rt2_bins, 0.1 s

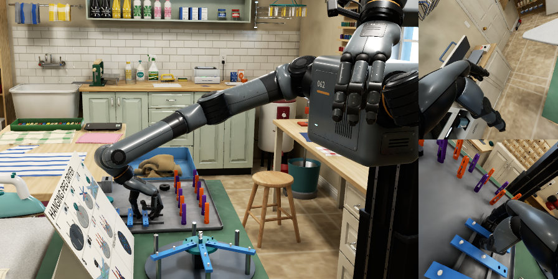R 551 -338 22, -1 0 -100, -99 16 1, 24, tips 17 27 123, 25 67 125, 6 67 124, -13 40 67. L 361 397 480, -1 0 -100, -73 -69 0, 96, tips 17 13 122, 29 -106 123, 6 -107 125, -18 -107 121. Base. Camera 808 1005 605, -32 -92 -24, -95 32 2

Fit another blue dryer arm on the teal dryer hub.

0 128 128 128 128 128 128 193 128 128 128 128 128 128 128 128 128 128 128 128 128 128 128 128 128 128 0 128 128 128 128 128 128 128 128 128 128 128 128 128 128 128
